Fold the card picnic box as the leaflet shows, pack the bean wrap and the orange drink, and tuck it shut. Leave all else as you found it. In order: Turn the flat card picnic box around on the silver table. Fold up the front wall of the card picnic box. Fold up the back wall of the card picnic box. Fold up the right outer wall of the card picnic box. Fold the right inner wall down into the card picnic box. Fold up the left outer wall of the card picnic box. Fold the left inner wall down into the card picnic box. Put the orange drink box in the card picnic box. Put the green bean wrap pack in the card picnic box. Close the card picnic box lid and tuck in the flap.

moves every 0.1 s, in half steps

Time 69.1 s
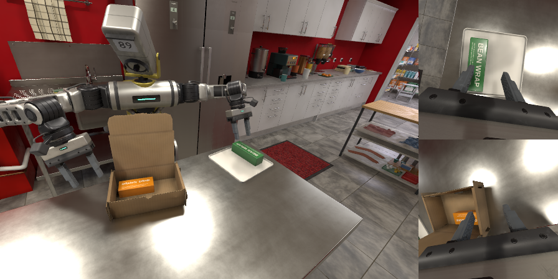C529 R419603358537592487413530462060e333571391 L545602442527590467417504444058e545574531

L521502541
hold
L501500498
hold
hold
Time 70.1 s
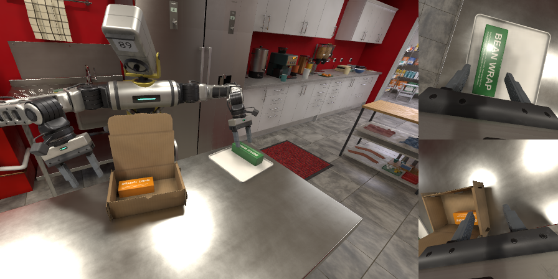C529 R419603358537592487413530462060e333571391 L550617449527590467423500436073e540577538

L500550500e496504507
L499532502e497504505
Le498504503
hold
hold
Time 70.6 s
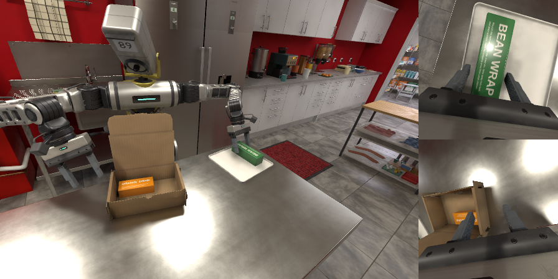C529 R419603358537592487413530462060e333571391 L549624449528590467423500436073e539578539

L500500500502500501468
hold
hold
hold
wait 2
L501492498
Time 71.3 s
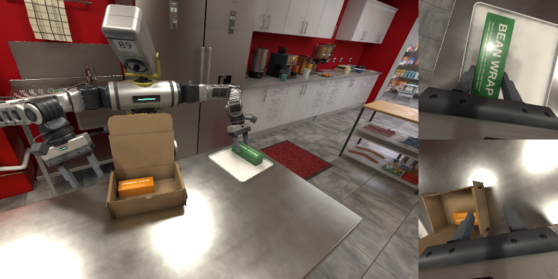C529 R419603358537592487413530462060e333571391 L549624449527591468423500436051e539578539

L501450498
L499402497498502499500
L493388488499506497500
L486402474502510497500
L469436446503522495500
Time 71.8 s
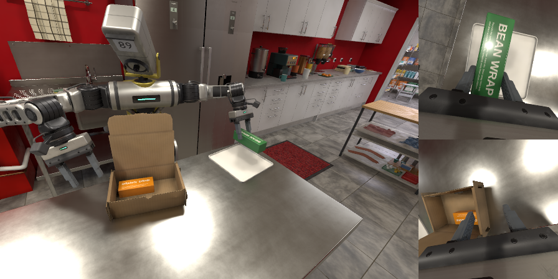C529 R419603358537592487413530462060e333571391 L548603447527591467421501439051e544575533

L452466417504534491500
L441488401505544489500
L436496395504548491500
L429500395503550492500e520456391
L425500397503552492500e510456389
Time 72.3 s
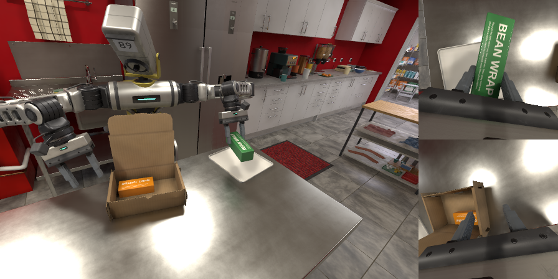C529 R419603358537592487413530462060e333571391 L533600422520591462404510474051e553565505

L422498400504554493500e503466391
L419502402505556496500e494478390
L414502406503558499500e485482396
L409500410502562501500e479486402
L404500417502562501500e474492406
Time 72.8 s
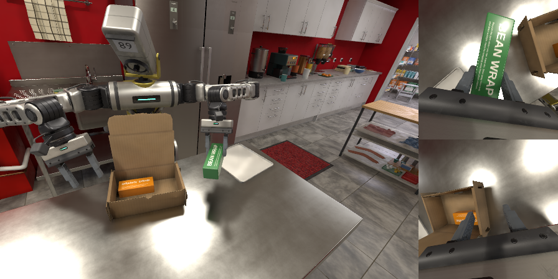C529 R419603358537592487413530462060e333571391 L510600396502592461405514526051e551558476

L404498424502562504500e467496408
L404500431503564507500e465502416
L402498437502564508500
L401500446502562511500
L402500452504562512500
